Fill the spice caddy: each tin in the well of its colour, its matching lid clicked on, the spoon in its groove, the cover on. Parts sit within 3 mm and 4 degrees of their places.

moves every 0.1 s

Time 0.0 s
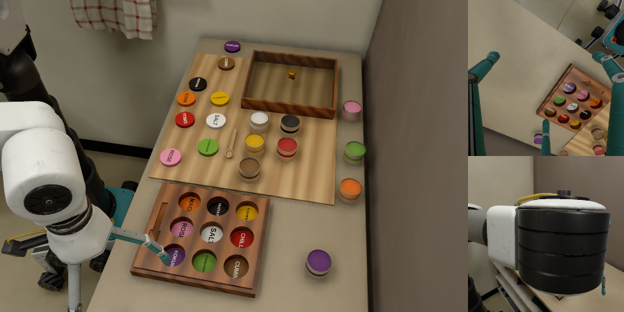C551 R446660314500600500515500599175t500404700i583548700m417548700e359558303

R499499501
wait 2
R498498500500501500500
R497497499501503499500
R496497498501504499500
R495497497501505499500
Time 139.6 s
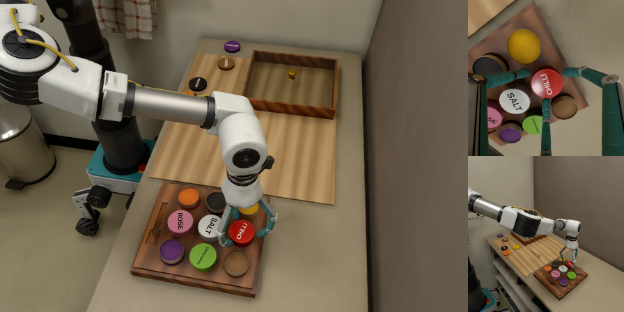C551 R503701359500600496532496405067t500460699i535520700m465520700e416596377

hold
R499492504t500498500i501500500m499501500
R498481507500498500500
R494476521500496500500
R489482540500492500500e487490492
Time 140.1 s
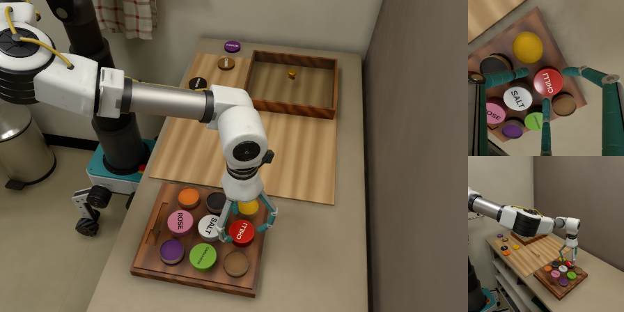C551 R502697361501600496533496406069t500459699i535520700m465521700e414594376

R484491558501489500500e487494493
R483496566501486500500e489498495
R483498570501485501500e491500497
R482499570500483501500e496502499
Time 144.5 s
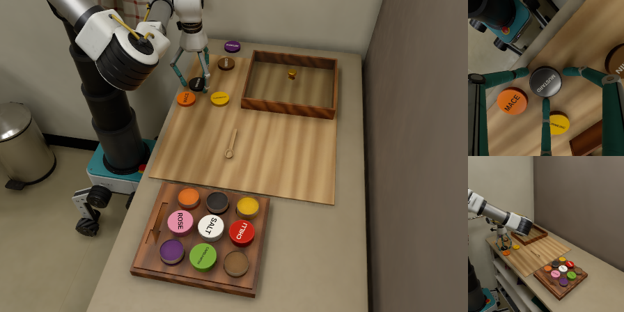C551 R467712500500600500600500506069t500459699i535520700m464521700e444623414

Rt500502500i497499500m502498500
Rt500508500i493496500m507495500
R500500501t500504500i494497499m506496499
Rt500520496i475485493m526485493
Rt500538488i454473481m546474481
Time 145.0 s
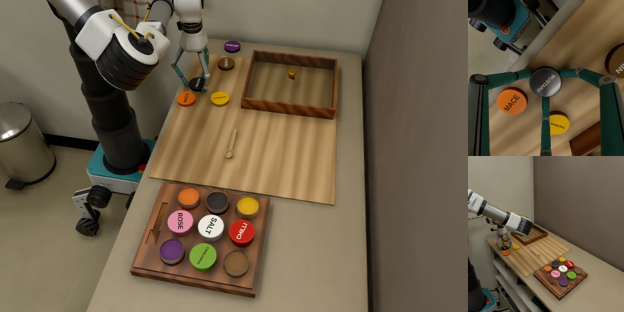C551 R467712500500600500600500506055t500465699i529517699m470517699e444623414

Rt500550480i440466468m560466468
Rm560466468
Rt500546482i440465467m560465467
Rt500544483
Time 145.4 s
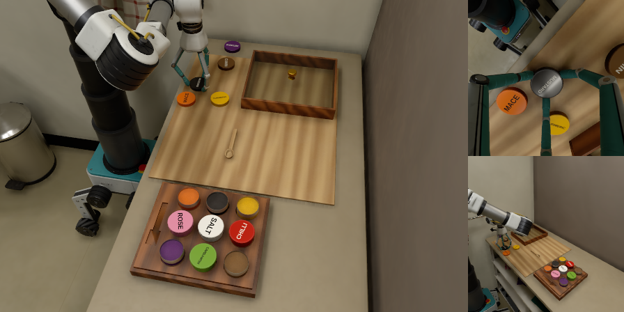C551 R467712500500600500600500506052t500469697i528517698m471517699e444623414

hold
R499497500
R499489500
R500478498
R501465491500499500500e505480486
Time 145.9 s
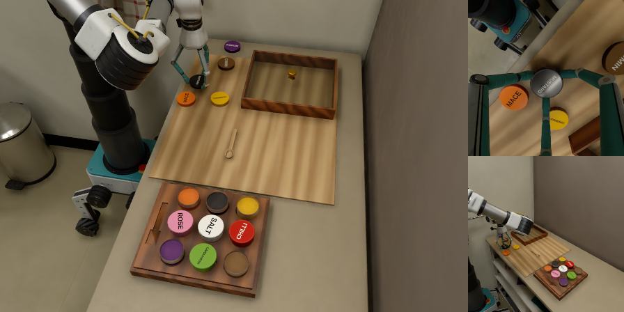C551 R468708500500600500600500506052t500469697i528517698m471517698e444621413

R502458481499498500500e502473477
R505458465499497500500e494467465
R507465452500496500500i440466467m561466467e483466457
R509475441500496500500
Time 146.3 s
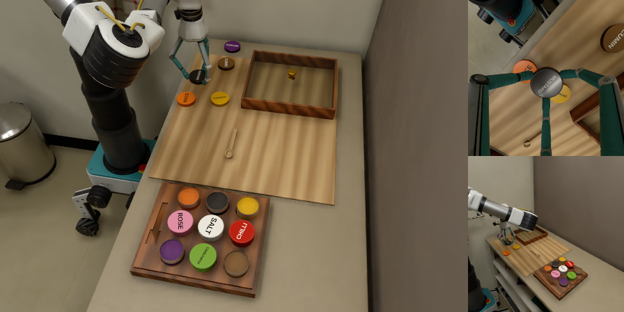C551 R469696489501600500600499509052t500469697i528517698m471517698e443612403

R509484437500496500500
R510490435500496500500
R510495434499496500500
R511497434499495500500
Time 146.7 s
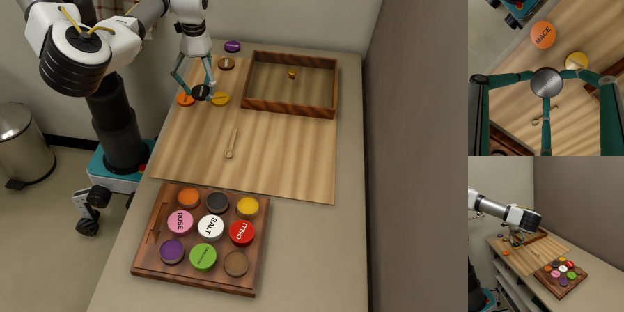C551 R473692464501600500599499514052t500469697i528518698m471517698e431602387

R510499434499495499500e461475468
R511499434499495499500
R510499434500495499500
R510498434500495500500
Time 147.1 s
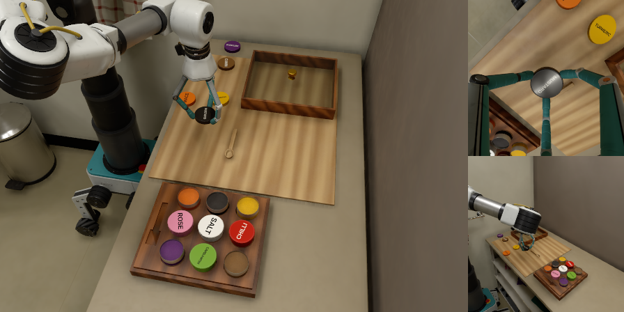C551 R478692441502600500598498521052t500469697i528518698m471517698e418595377

R510498433500495499500
R511498433499495499500t500544484i439466466m561466466
R511498433499495499500
R510498434499496499500e478485490
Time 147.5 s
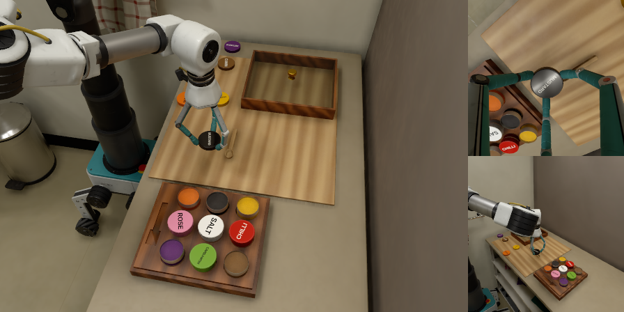C551 R482692417502600500596498526052t500469697i528518698m471517698e408589372

R510499434499496499500
R510500435500496500500
R510500436500496500500
R509501442t500543484i439466466m562467466
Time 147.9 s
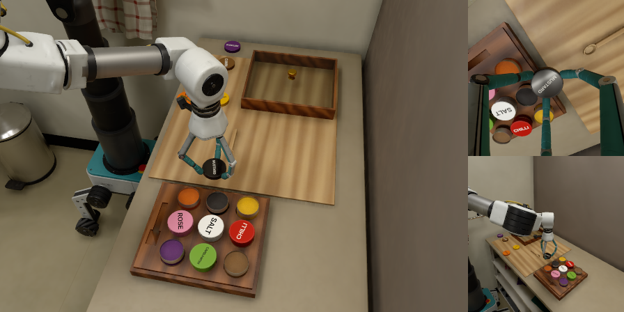C551 R486692395502600501595497531052t500469697i528518698m471517698e402586370

R507503449499498499500
R505506461499498499500
R504509472
R502507485
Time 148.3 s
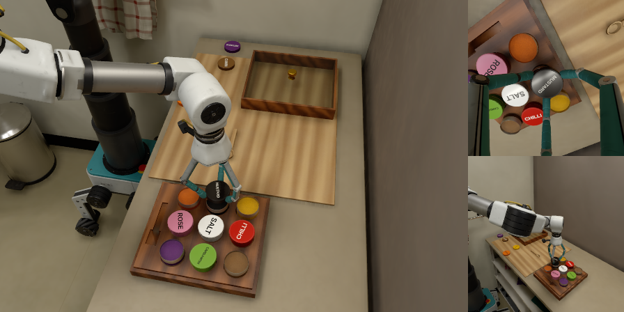C551 R488695381503600501594497533052t500470697i528518698m471518698e401586369

R501504494
hold
hold
Ri438467466m562467466
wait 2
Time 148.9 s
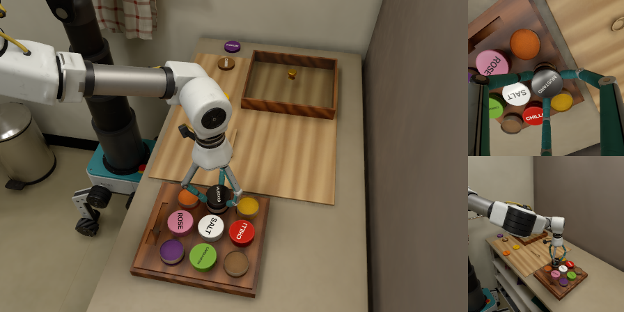C551 R488696380503600500594497533052t500470697i528518698m471518698e402586370

R499498502
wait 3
R497499501
R496500500
R495502500
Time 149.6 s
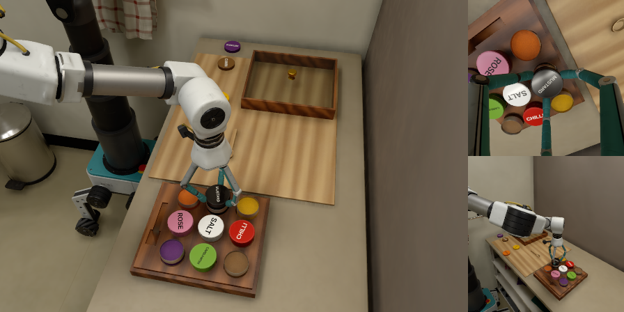C551 R488696380503600500594497533052t500470697i528518698m471518698e401586369

R497505500
R498509501t500542485i438468466
R499513502
R499516502
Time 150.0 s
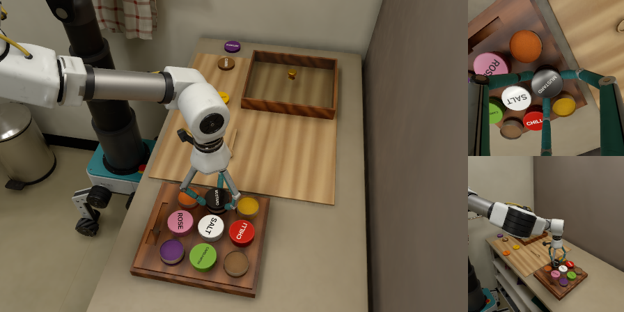C551 R487700380503600500594497533052t500470697i528518698m471518698e402587370

R499516501500499500500e509505503
R500514501i438467465m562468466
R499514501i438468466m563468466
R499514501
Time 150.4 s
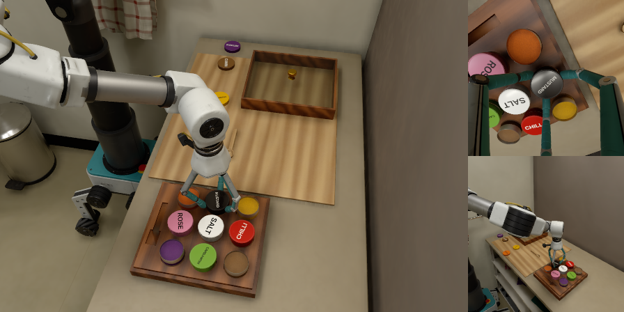C551 R487702380504600500594496534052t500469697i528518698m471517698e403588370

R499512501t500546482i442465469m559465468
R499505501
R499499501t500535488i454472480m547473480
R499497501t500512497i483490496m517491496
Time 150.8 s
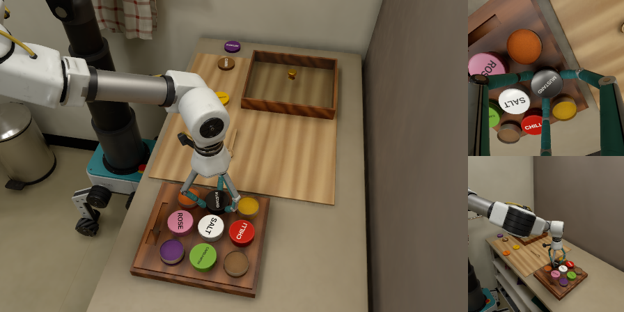C551 R487702380503600500594497534053t500469697i528518698m470517699e403588370

R499497501t500499500i500501500m500501500
R498497501t500499500i501501500m499501500
Rt500499500i501501500m499501500
Rt500499500i501501500m499501500
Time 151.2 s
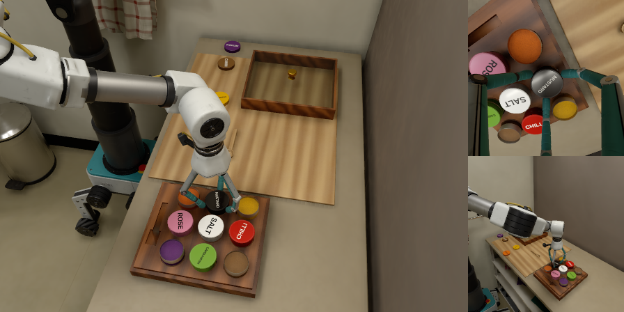C551 R487702380503600501594497534058t500467697i531519699m468519699e403588370

Rt500497500i501501500m498501500
Ri501501500m498501500
R499496502i501501500
R499486505t500496501i503501500m497501500
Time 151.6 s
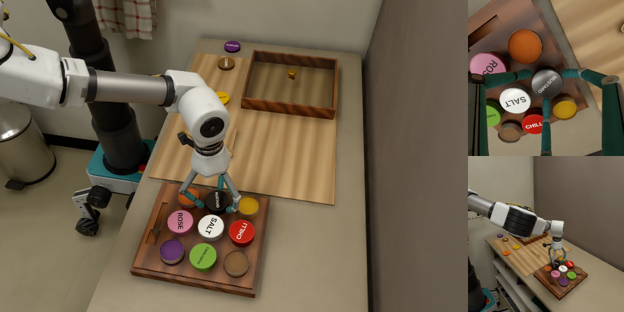C551 R487701380503600500594497534063t500464697i532521699m467520699e403587370

R499477511500501500500t500496502i504501501
R499478528t500496502m498501501
R499486547t500498501
R500494562500501501500
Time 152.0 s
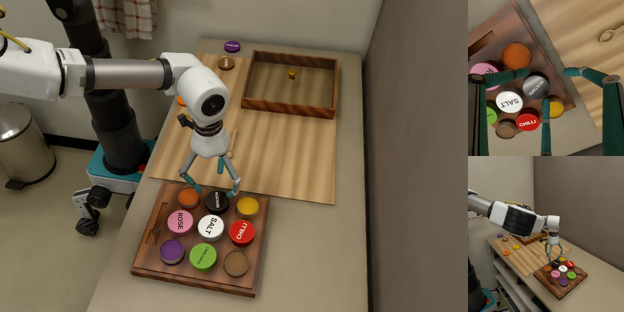C551 R487695390503600500594497533070t500459699i535521700m464521700e402586370

R500497568t500499500e518506506
R500498569500502501500e521506507
R498499569
R498499569500502500500
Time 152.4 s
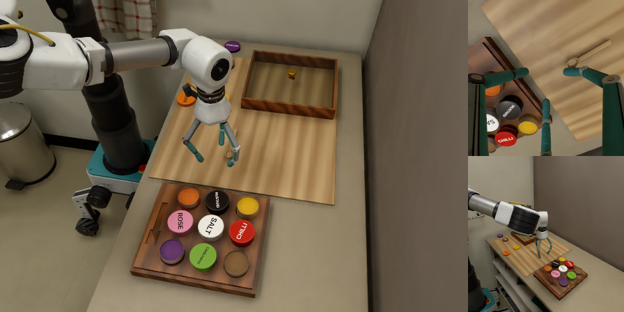C551 R487695413502600500595498531070t500458699i536521700m464521700e409588372

R499499569500502500500
R499499569
R499499569500502501500e533513518
R499500569e535513521
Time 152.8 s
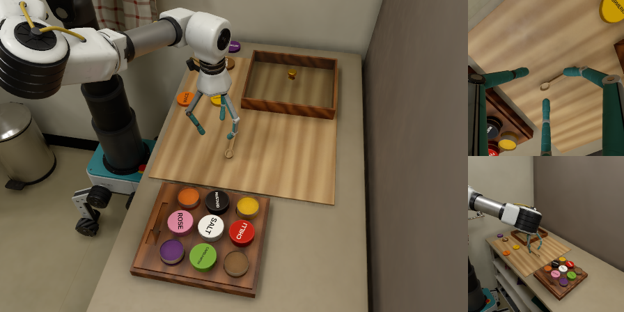C551 R486695437502600500596499529070t500458699i536521700m464521700e419594377

R499499569500502501500e536512523
R499500569
R498501569500502501500
R499504567
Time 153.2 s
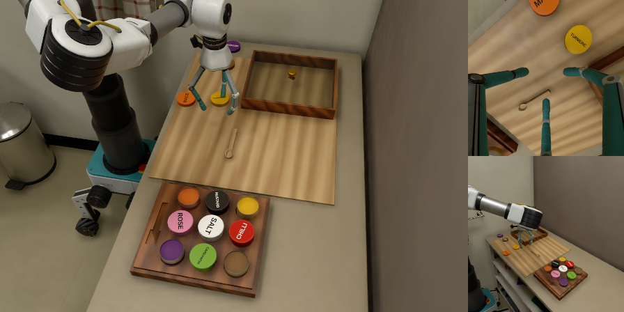C551 R486695457501600499596499527070t500458699i536521700m464521700e433599387

R499507565
R499511558500501500500
R498516550e522518531
R499521534e514515523
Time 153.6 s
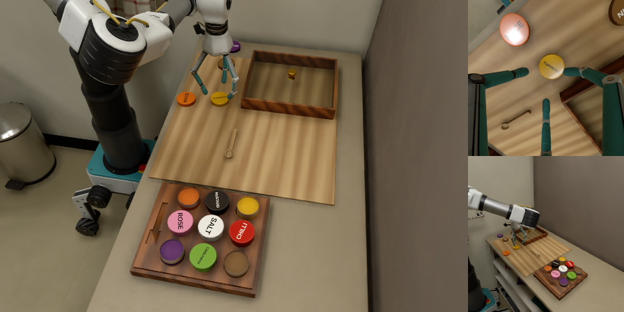C551 R486700479500600499597500526070t500458699i536521700m464521700e443606400

R499523520
R499517509
hold
hold
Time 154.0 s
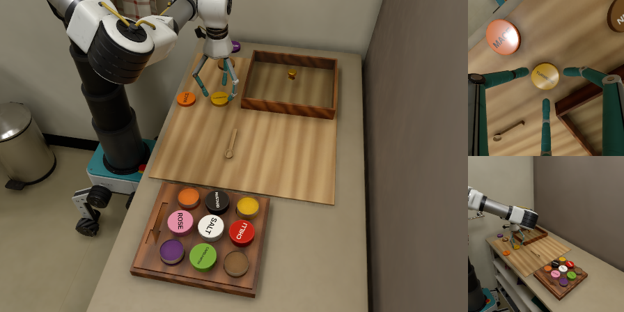C551 R486705482500600499597500526070t500458699i536521700m464521700e445610404

hold
R499499501500501500500
hold
hold
R499507501500500500500
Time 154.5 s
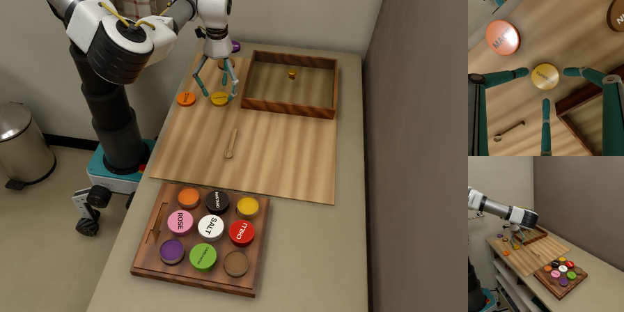C551 R486705482500600500597500525070t500458699i536521700m464521700e445610404

R499514501
R499519501
R499517501
R500511501
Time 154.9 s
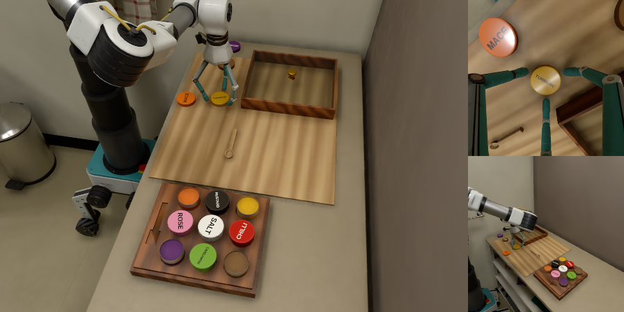C551 R486711482500600500597500525070t500458699i536521700m464521700e444613405

hold
hold
Rt500502500i498498500m502498500
Rt500508500i493495500m507495500
